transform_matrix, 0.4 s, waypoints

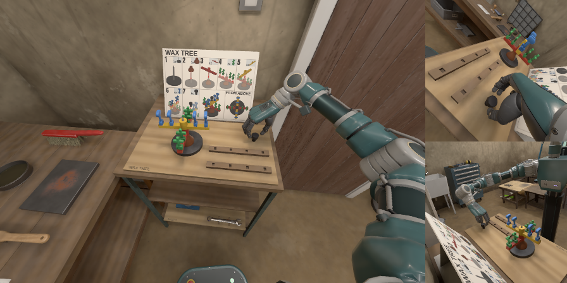R 565 -218 918, 0 0 -100, -6 100 0, 39, tips 15 20 124, 24 74 125, 6 74 125, -10 40 66, -21 39 60. Camera 132 -11 1375, 66 -5 -75, -8 -100 0
matrix: -0.998 -0.060 -0.004 0.565 -0.060 0.998 0.004 -0.218 0.004 0.005 -1.000 0.918; gripper: 0.039; thumb: 0.015 0.020 0.124; index: 0.024 0.074 0.125; middle: 0.006 0.074 0.125; ring: -0.010 0.040 0.066; little: -0.021 0.039 0.060

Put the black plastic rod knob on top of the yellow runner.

matrix: -0.999 -0.051 0.006 0.565 -0.051 0.999 0.002 -0.218 -0.006 0.002 -1.000 0.910; gripper: 0.032; thumb: 0.015 0.025 0.124; index: 0.023 0.071 0.125; middle: 0.006 0.070 0.125
